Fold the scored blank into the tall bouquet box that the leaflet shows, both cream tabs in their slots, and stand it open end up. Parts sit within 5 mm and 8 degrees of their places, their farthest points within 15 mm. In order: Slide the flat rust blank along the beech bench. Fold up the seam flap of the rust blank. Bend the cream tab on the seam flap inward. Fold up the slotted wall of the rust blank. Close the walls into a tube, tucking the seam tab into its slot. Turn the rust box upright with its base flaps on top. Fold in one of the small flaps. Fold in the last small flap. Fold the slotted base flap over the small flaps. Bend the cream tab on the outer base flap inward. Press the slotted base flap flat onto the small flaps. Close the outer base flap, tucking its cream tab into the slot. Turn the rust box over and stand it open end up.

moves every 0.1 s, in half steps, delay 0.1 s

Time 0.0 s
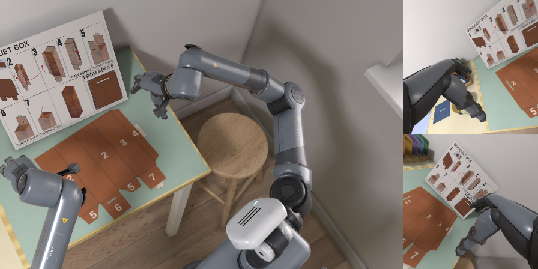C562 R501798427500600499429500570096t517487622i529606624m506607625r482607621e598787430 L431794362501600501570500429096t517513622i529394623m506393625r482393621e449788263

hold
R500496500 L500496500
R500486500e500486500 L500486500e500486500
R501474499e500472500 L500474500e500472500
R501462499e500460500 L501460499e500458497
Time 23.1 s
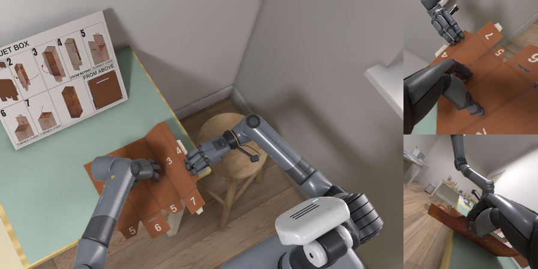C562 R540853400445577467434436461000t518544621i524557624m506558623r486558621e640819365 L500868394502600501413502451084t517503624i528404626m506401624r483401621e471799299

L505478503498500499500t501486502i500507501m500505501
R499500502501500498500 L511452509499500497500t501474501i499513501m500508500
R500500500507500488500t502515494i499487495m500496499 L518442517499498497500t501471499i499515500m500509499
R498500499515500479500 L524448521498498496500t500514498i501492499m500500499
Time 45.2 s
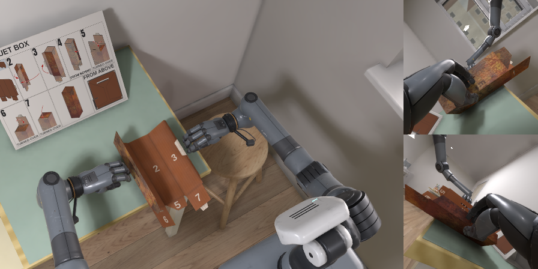C562 R538857421431562462446421470019t517529624i525564625m506564624r486565621e624813380 L484850388559574532435567465025t517474624i525433625m506432624r486432621e473804291

R480500502500490500500 L539498509500488500500
R484498500500492500500 L540496512498492503500e500506477
L531494514497498505500e495496492
L528496516497500505500
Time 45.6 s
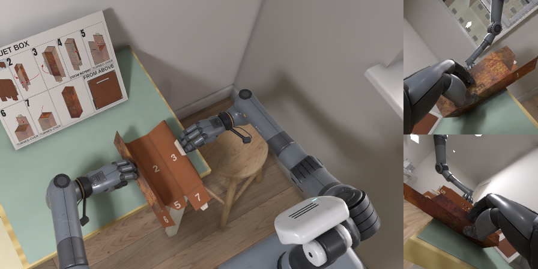C562 R536857421433562459448421468019t517529624i525564625m506564624r486565621e619810384 L490850389556575535436566461025t517474624i525433625m506432624r486432621e474806287

L528500516496500507500
L528502516496500507500
R498498499 L528504516496500507500
R491494495 L526510515495500509500
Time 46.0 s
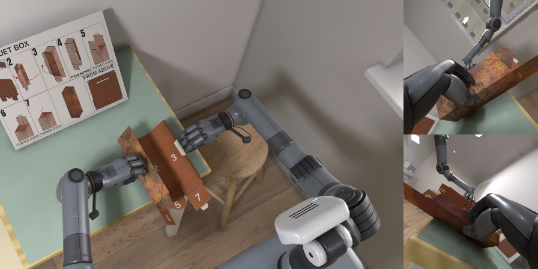C562 R536857421433562459448421467019t517529624i525564625m506564624r486565621e619810384 L496849393552579532433562459025t517474624i525433625m506432624r486432621e473805288

R486490492501500498500 L522514513494500510500
R483488490 L519520511493500512500
R483488490502500497500 L517520510492500514500
R482490487 L510514506494500510500
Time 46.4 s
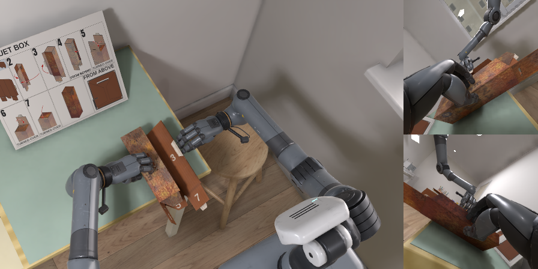C562 R533855420433562459447422467019t517529624i525564625m506564624r486565621e619811382 L501853396546584528428554456025t517474624i525432625m506432624r486432621e474805290

R484490488501500498500i500501500 Lm500500501
R489494491
R495498497
hold
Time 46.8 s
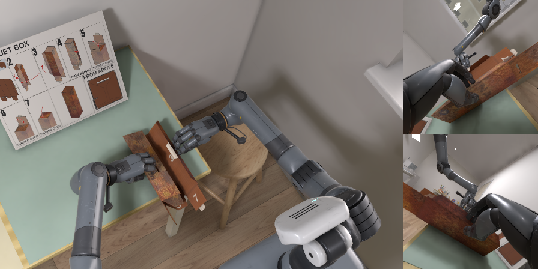C562 R530853418435564460446423466019t517529624i525564624m506564624r486565621e620813381 L502854397543587526426550455026t517474624i525432625m506432625r486432621e473805291

hold
hold
R490498494i500499500
R479494488
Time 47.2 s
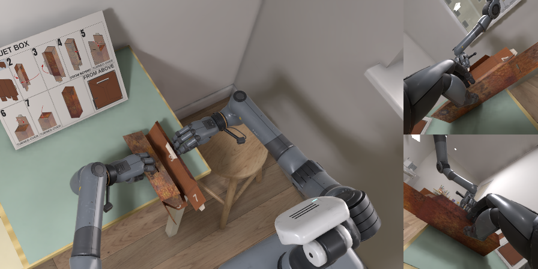C562 R530853418435564460446423466019t517529624i525565625m506564624r486565621e620813381 L502854397543587526426550455026t517474624i525432625m506432625r486432621e473805291

R476496486 Lm500501499
R476496486
R476498486501498498500
R477500484 L502500501
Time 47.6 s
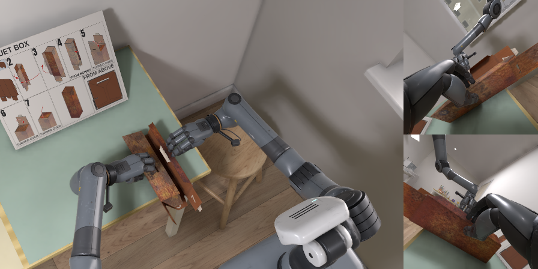C562 R524852414435564459446423466019t517529624i525564625m506565624r486565621e619813380 L502854397543587526426550455025t517474624i525432625m506433624r486432621e473805291

R479502485 L510498506
R481502489 L519496511500498500500
R488502493 L522496510m500500501
R493502496 L520498509
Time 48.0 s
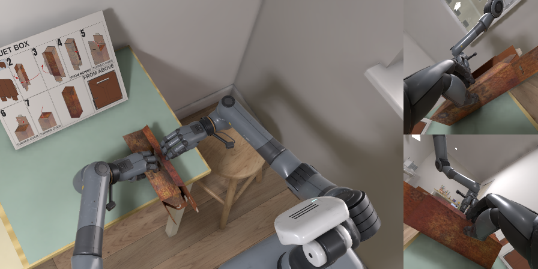C562 R520852412435564459446424465019t517529624i525564625m506565624r486565621e616814379 L504854398542587526427550454026t516475624i525432625m506433624r486432621e474805292

L515500506
R498500499 L507502504
Rm500499501
hold
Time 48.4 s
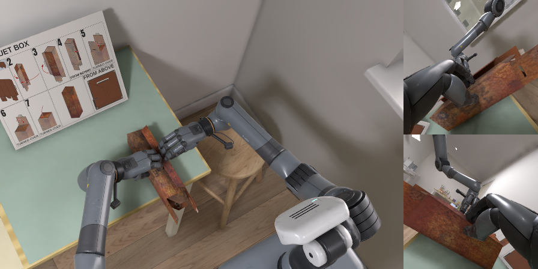C562 R519852411435564459446424465019t517529624i525564625m506565624r486565621e616814379 L507854399542587526427550454026t516475624i525432625m506432625r486432621e475806292

Lt501499500m500500499
L502500501
hold
R503500502
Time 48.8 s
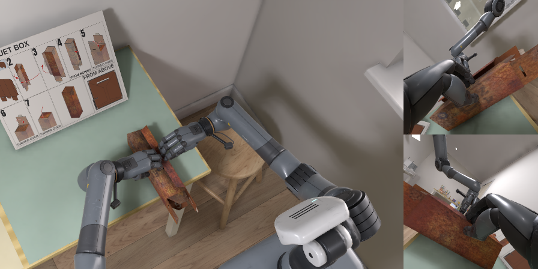C562 R519852411435564459446424465018t517529624i525564625m506564625r486565621e616814379 L507854399542587526427550454026t517474624i525432625m506432624r486432621e475806292

R507502504 L503500502
R507502504m500500499
R507502504m500500499
hold
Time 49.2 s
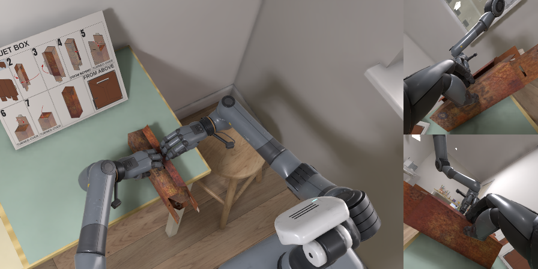C562 R521853412435564459446423465019t517529624i525564625m506565625r486565621e616814379 L507854400542587526427550454026t517474624i525432625m506431624r486432621e475806293

Lm500501500
hold
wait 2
R500502500m500498499 L500502500501498498500
R500504500 L498500499506498490500m500502500
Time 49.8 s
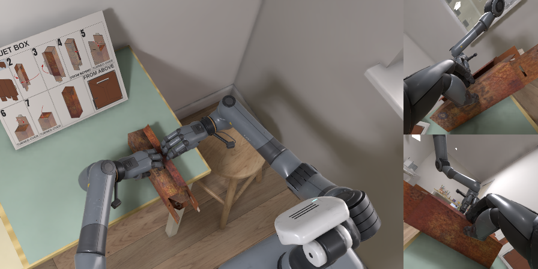C562 R521853412435564459446424465019t517529624i525564625m506565625r486565621e617814379 L507854400542587526427550454026t517474624i525432625m506432624r486432621e475806293

R500504500 L498500496513500482500
Rm500498500 L494500494517502475500
Ri500501500 L493500496517500471500m500501500
L493502496518500469500e525516513
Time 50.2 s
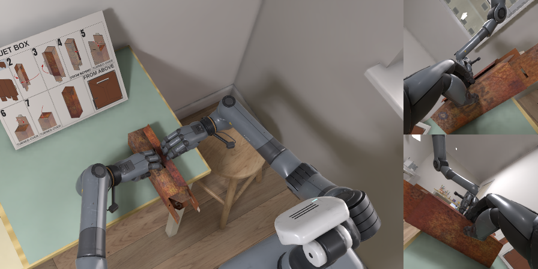C562 R521853412435564459446423465019t517529624i525564625m506565624r486565621e616814379 L507853399552578534434562459026t517474624i525432625m506432625r486432621e478809292

R500502500 L493502496519500472500e522512518
L497500498511500481500
R502502501 Lm500499500
hold
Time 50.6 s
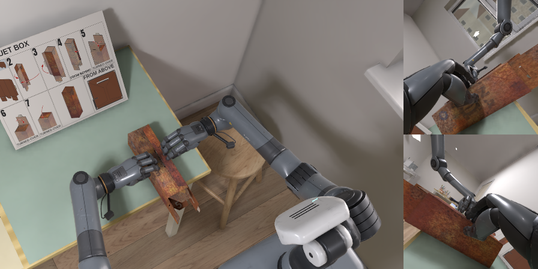C562 R521853412435564459446423465019t517529624i525565625m506565625r486565621e616814379 L506853399566562542448579467025t517475624i525432625m506433625r486432621e483812295

Rm500497499 L500500500
hold
hold
R507490504 L502486501493500512500t500502500i500497500m500497500r500497500
R515478509501500498500t500497500i500502500m500500499r500503500e524498507 L503470502486500524500t500509500i501492500m500492500r499492500
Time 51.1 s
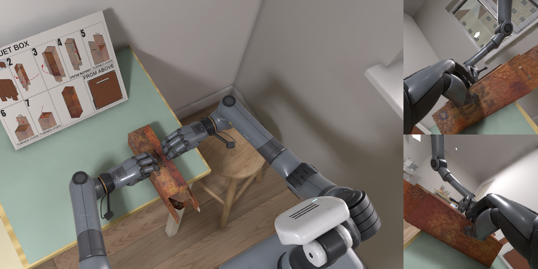C562 R521853412435564459446423465019t517529624i525565625m506565625r486565621e616814379 L506853399567562542448579467026t517474624i525432625m506432625r486432621e483812295

R528466519507500488500t500491500i501508500m500508500r499508500 L508468502483500529500t500514500i501487500m500487500r499489500
R540460523514500476500t500486500i501513500m500514501r499513500 L510472503481500528500t500517500i502484500m500484500r499487500
R548446529518500473500t500483500i502516500m500518501r499514500 L512476507481500528500t500518500i502483500m500483500r499485501
R550434530519500472500t500482500i502517500m500519500r499516500 L514480508483500529500t500518500i501484500m500482500r498482500
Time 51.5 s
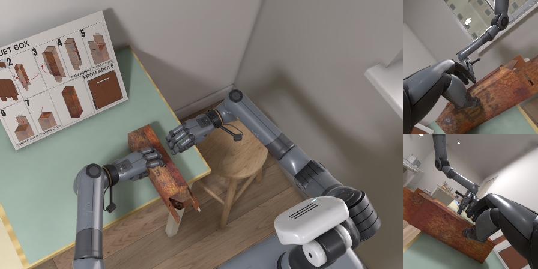C562 R527847416442573463439431461034t517522624i526572625m506571624r485573621e625812381 L507847399553578533434562458051t517487624i527419625m506419625r485421621e475807290

R546426527517498471500t500482500i502517500m500518500r498518500 L517484507483498529500t500516499i502483500m500482500r498480500e468460511
R542422523516498472500t500484500i501516500m500518500r498519500 L518488508484498528500t500514498i501486499m500485500r498483499
R535426519515500474500t500488500i501512501m500513500r499514500 L518492508484500528500
R529434515513500478500t500492499 L518496508481500528500
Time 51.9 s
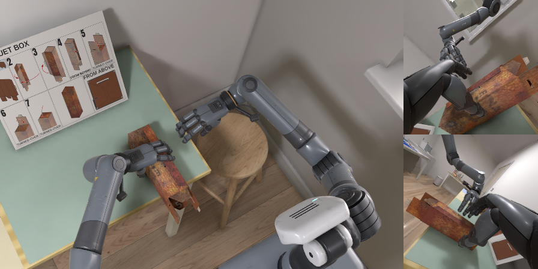C562 R539832423460588474426452453079t517499624i528594625m506594625r483595622e636805387 L510844400534592522423540450095t517508623i529397624m506397625r482397622e469799293

R520454509509500485500i500503500 L517498510481500528500
R510472506505500491500 L517502510484500528500
R505488503 L514506508485500526500
L510506506487498522500
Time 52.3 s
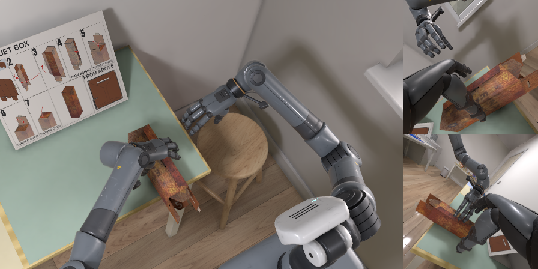C562 R543821425471594481421465450094t517492623i529602625m506601625r482602622e639799391 L513845402513599508417515447096t517513622i529394624m506393625r482393621e467793301

R500500500 L507504504491498515500
L505502503495500509500
L502502501
hold
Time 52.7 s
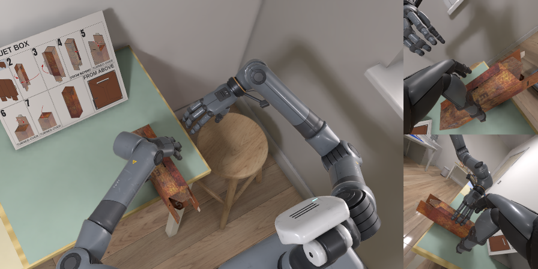C562 R544821425471594481421466450094t517491623i529602625m506601625r482602622e639799391 L514846403500600500416500446096t517513622i529394624m506393625r482393621e468791307

hold
hold
L501518498
L504536498
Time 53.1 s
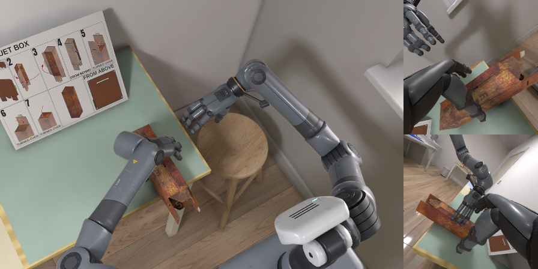C562 R544821425471594481421465449094t517491623i529602625m506601625r482602622e639799391 L514846403500600500416500446096t517513622i529394624m506393625r482393621e468791307

L502540497
L500532500
L500524500
L500516500
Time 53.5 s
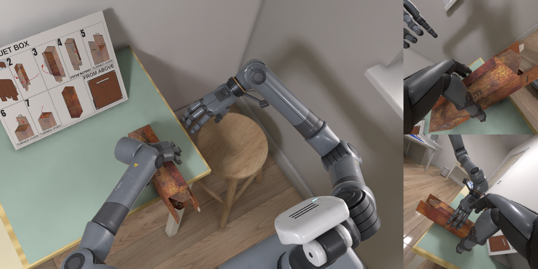C562 R544821425471594481421465449094t517491623i529602625m506601625r482602622e639799391 L515854403500600500416501446096t517513622i529394624m506393625r482393621e470794307

hold
hold
Lt500498500i499506501m500503499r500503500
Lt500496501i499508501m500505499r500505500
Lt500495502i499507501m500504500r500505500
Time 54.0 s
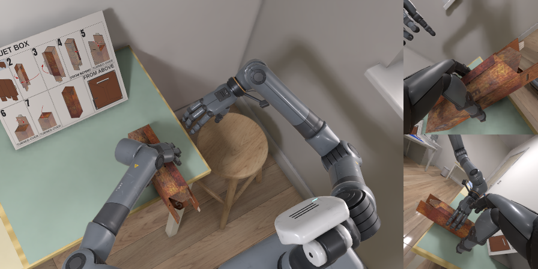C562 R544821425471594481421465449094t517491623i529602625m506601625r482602622e639799391 L515856403500600500416500446096t517512622i529396624m506394625r482394621e470794307

Lt500491501i500505500m500506500r500505500
Li500505500m500506500r500505500
Lt500497500i500504500m500505500r500505500
Lt500504500i500499500m500505500r500505500
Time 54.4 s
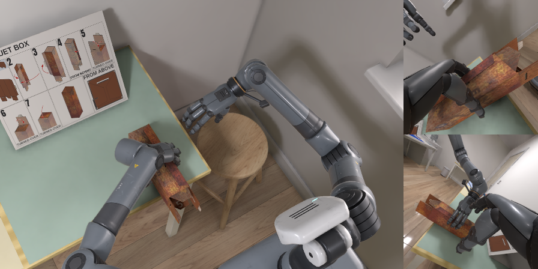C562 R544821425471594481421465449094t517491623i529602625m506601625r482602622e639799391 L515856403500600500416500446086t517505623i528404625m506401624r483401621e470794307

Lm500505500r500505500
Li500499500m500505500r500505500
Lm500505500r500505500
Lm500505500r500505500
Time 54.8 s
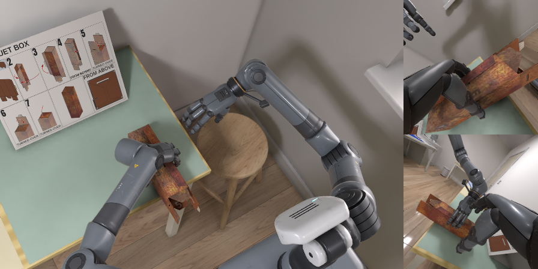C562 R544821425471594481421465449094t517491623i529602625m506601625r482602622e639799391 L515856403500600500416500446087t517509623i528404625m506407624r483407621e470794307

Lm500505500r500505500
Lm500505500r500505500
Lm500505500r500505500
Lt500494501i500502500m500500501r500501500
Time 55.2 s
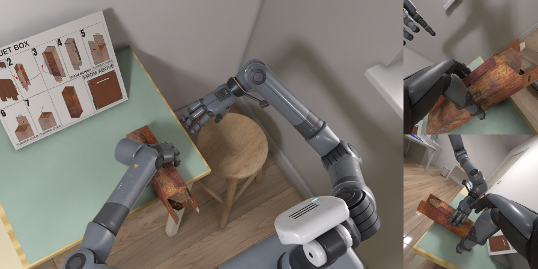C562 R544821425471594481421465449094t517491623i529602625m506601625r482602622e639799391 L515856403500600500416500446085t517510623i528404625m506413624r484413621e470794307

Lt500487503i500505501m500501500
Lt500481503i499508501m500502499
Li499508501m500505499r500503500
Li500506500m500508499
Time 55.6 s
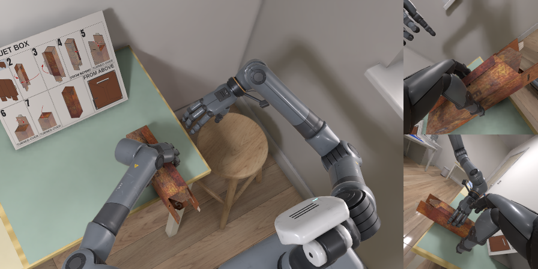C562 R544821425471594481421465449094t517491623i529602625m506601625r482602622e639799391 L515856403500600500416500446076t517503625i528409625m506412625r484412621e470794307

Lt499490501m500509499
Lt498490501r500505500
hold
Lr500505500
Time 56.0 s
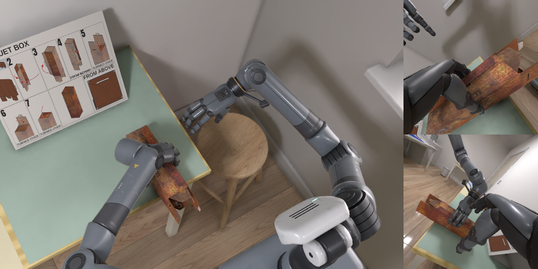C562 R544821425471594481421465450094t517491623i529602625m506601625r482602622e639799391 L515856403500600500416500446073t517502625i527411625m506412625r484413621e470794307

L498498499
L497480501499492490500
L495462501496484479500
L493458500496482475500e487492483
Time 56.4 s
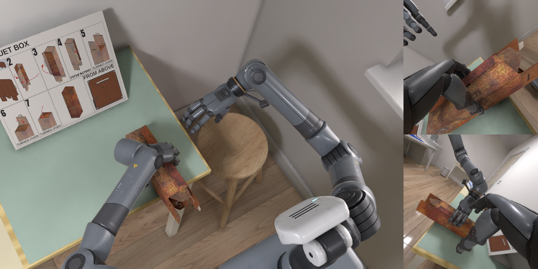C562 R544821425471594481421465450094t517491623i529602625m506601625r482602622e639799391 L514854403503600500417503444073t517502624i527412625m506413625r484413621e470794306

L493460500496480472500
L492464502496478472500
R500500500 L494466503496478472500
L494466503497478470500
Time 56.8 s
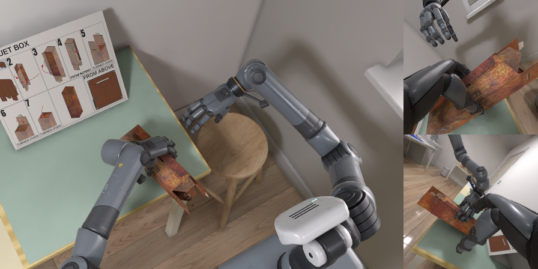C562 R544821425471594481421465450094t517491623i529602625m506601625r482602622e639799391 L513845403524597499429517431073t517502624i527412625m506413625r484413621e468794302

L493468500497480470500
L493470500497480473500
L493472500497478473500
L493474500496478472500
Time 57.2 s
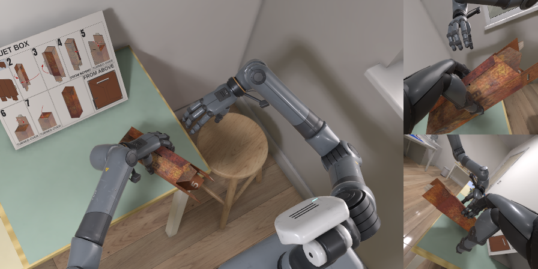C562 R544821425471594481421465450094t517491623i529602625m506601625r482602622e639799391 L513838403544590502446528421073t517502624i527412625m506413625r484413621e467796296

R500496500503500499500 L493476500496480472500
R502476501504498498500 L495478501497480470500
R504452505503498495500 L496480500497478470500
R504442505503498495500 L496482500496478472500
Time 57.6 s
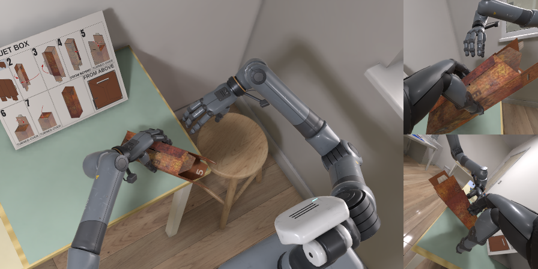C562 R544819426472594482421467449094t517491623i529602625m506601625r482602622e639798392 L512832404562578508467536413073t517502624i527412625m506413625r484413621e468798291

R502442504503496495500 L494484499497480473500
R500442504503496495500 L496486500497480473500
R498442503503498495500 L496488500496478472500
R496444502506498494500 L496492500497478470500
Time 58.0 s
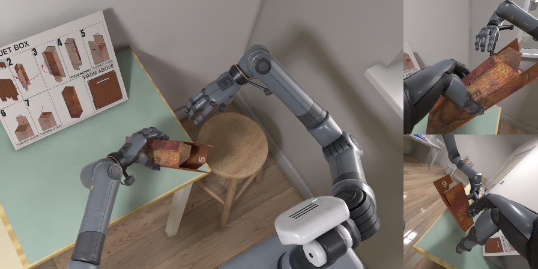C562 R545806427476596484421471446094t517491623i529602625m506601625r482602622e638792396 L511827404575564518489538408073t517502624i527412625m506413625r484413621e470802285

R496444502506498494500e490466522 L496494500497478470500
R494442503504498493500e487462522 L498494499496480472500e510512476
R490442501504496493500 L498498499497480473500
R487444499504496493500 L496502500497478473500
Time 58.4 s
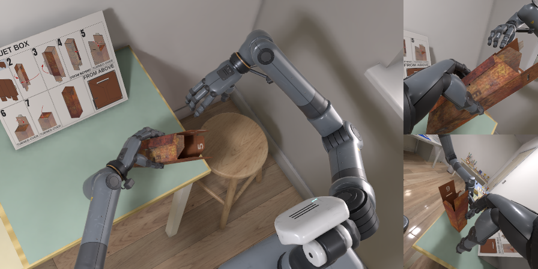C562 R544794428481597487421477444094t517491623i529602625m506601625r482602622e635785401 L510825405584547529513535407073t517502624i527412625m506413625r484413621e472805279

R483446497504496493500 L496504500496478472500
R478446494506496494500 L498506499497480470500
R473448491507496492500 L498508499498480471500
R469456486508496491500 L498510499497478473500
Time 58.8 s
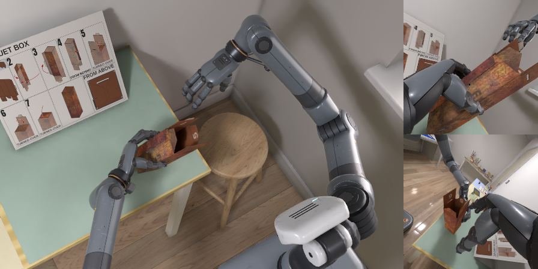C562 R540781427487599491421484440094t517491623i529602625m506601625r482602622e629778405 L509825405586529542535527410073t517502624i527412625m506413625r484413621e477809274

R463464480508496491500 L498514499496478472500t498490501i500503500
R455476474508496491500 L499518497496478472500
R453488470508496491500 L500518500497480473500
R459502471505496491500 L500520500498482476500
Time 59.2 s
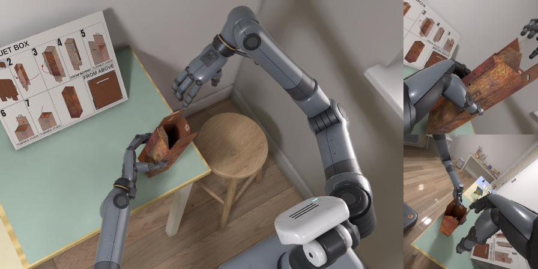C562 R532774423494600496423493437094t517491623i529602625m506601625r482602622e620771408 L509828405582512556554515417073t516502624i527412625m506413625r484413621e482814270

R467510473504496493500 L500522500498486480500
R478510482 L501518498498490487500
R487506490503500499500 L500510500498494492500
L500506500
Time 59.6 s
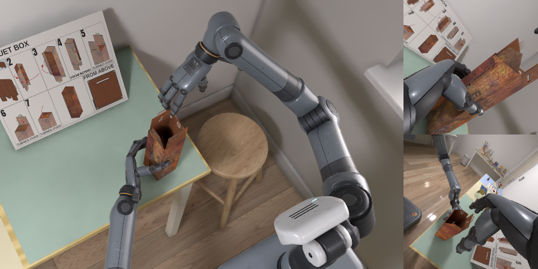C562 R525775418500600499424499435094t517491623i529602625m506602625r482602622e613769408 L508832405577501564564505423073t516502624i527412625m506413625r484413621e490818268

R499500497 Lt500490502
hold
hold
R483510481 L502502501498500499500
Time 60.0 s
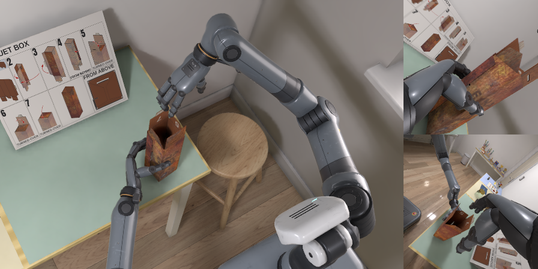C562 R524775417500600500424500435094t517491623i529602625m506602625r482602622e613769408 L508833405576500565565503424074t516503624i527412625m506413625r484413621e490819268

R469524463 L500506500
R463536460 L498508499498500499500
R468542465
R477552472
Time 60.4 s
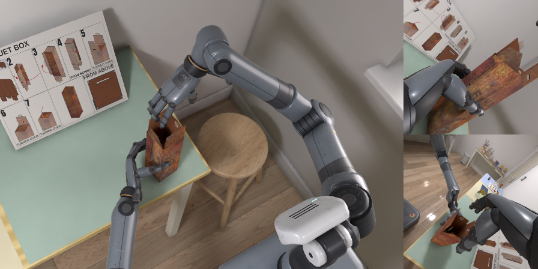C562 R518781410500600500424500435094t517491623i529602625m506602625r482602622e611772407 L508834406576500565565502424074t516503624i527412625m506413625r484413621e490818268

R485558482
R492562490500502500500
R494560494
R492552493
